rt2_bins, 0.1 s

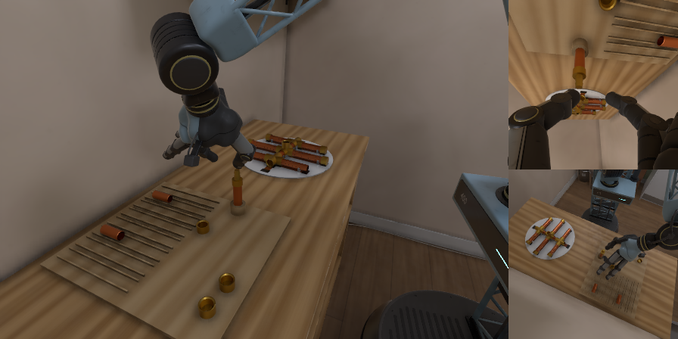R 725 103 164, 5 -55 -83, 100 -3 8, 37, tips 0 -32 176, 30 125 156, 0 29 178, -30 123 159. Base. Camera 498 631 437, 25 -85 -47, -96 -29 1

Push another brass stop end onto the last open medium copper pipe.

0 133 141 131 122 129 112 191 128 128 128 128 128 128 128 128 128 128 128 128 128 128 128
